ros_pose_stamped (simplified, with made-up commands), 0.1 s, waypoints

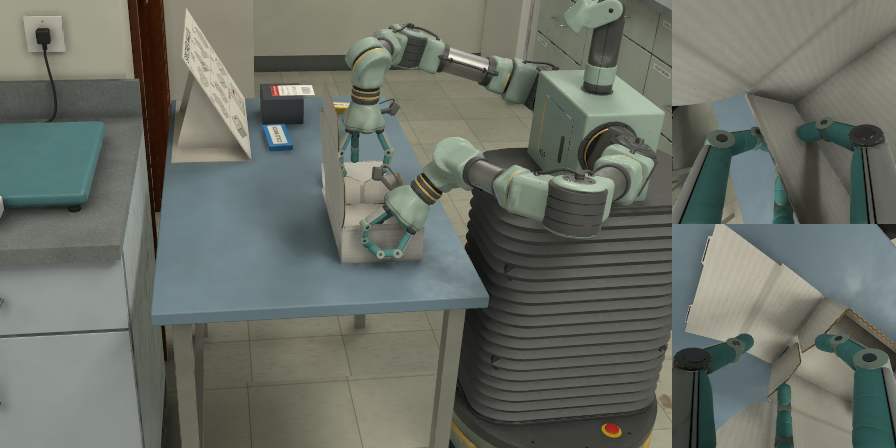R 531 -19 86, 4 3 -100, -4 100 2, 78, tips 0 -47 146, 40 24 146, -41 24 147. L 563 245 37, 67 -1 -74, -11 -99 -9, 14, tips 0 25 134, 6 -7 130, -8 -6 131. Base. Camera 852 1620 867, -14 -86 -49, -99 15 3
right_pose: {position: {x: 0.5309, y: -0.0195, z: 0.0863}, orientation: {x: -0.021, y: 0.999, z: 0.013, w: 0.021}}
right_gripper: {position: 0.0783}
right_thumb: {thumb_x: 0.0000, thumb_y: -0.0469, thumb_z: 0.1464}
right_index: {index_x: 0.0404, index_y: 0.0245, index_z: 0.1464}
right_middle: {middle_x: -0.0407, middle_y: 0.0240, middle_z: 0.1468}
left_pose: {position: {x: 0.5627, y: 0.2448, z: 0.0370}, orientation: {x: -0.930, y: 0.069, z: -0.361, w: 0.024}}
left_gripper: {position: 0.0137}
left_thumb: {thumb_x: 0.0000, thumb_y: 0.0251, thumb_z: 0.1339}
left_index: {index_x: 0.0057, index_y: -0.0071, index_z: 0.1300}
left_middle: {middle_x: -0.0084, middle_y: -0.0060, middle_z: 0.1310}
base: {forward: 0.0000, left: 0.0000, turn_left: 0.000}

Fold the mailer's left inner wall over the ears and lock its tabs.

right_pose: {position: {x: 0.5308, y: -0.0213, z: 0.0703}, orientation: {x: -0.021, y: 0.999, z: -0.002, w: 0.024}}
right_gripper: {position: 0.0834}
right_thumb: {thumb_x: 0.0000, thumb_y: -0.0461, thumb_z: 0.1466}
right_index: {index_x: 0.0455, index_y: 0.0258, index_z: 0.1487}
right_middle: {middle_x: -0.0429, middle_y: 0.0241, middle_z: 0.1480}
left_pose: {position: {x: 0.5621, y: 0.2453, z: 0.0210}, orientation: {x: -0.928, y: 0.110, z: -0.354, w: 0.039}}
left_gripper: {position: 0.0000}
left_thumb: {thumb_x: 0.0000, thumb_y: 0.0142, thumb_z: 0.1267}
left_index: {index_x: 0.0091, index_y: 0.0014, index_z: 0.1303}
left_middle: {middle_x: -0.0070, middle_y: 0.0011, middle_z: 0.1289}
base: {forward: 0.0000, left: 0.0000, turn_left: -0.001}
